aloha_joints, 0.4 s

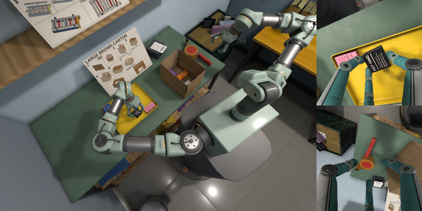R joints 141 67 -124 123 -112 95 114, 441 -342 1050, 35 0 -94, 0 100 0, 65, tips 0 -40 147, 35 20 147, -35 20 146. L joints 91 61 -91 112 -117 112 125, 408 311 895, -16 -6 -99, -36 93 0, 44, tips 0 52 146, 17 -9 151, -15 -10 150. Torso joints 306. Base. Camera 9 359 1782, 36 -18 -91, -54 -84 -5
[1.586, 1.066, -1.594, 1.953, -2.048, 1.963, 2.184, 0.31, 0.000, 0.052, 0.146, 0.017, -0.009, 0.151, -0.015, -0.010, 0.150, 2.461, 1.162, -2.158, 2.149, -1.946, 1.652, 1.988, 0.46, 0.000, -0.040, 0.147, 0.035, 0.020, 0.147, -0.035, 0.020, 0.146, 0.306, 0.000, 0.000, 0.000]

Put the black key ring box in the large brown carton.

[1.814, 0.851, -1.690, 1.981, -2.015, 2.101, 1.486, 0.21, 0.000, 0.041, 0.147, 0.015, -0.005, 0.149, -0.015, -0.007, 0.149, 2.462, 1.163, -2.158, 2.151, -1.947, 1.652, 1.989, 0.46, 0.000, -0.041, 0.147, 0.035, 0.021, 0.147, -0.035, 0.020, 0.146, 0.306, 0.000, 0.000, 0.000]
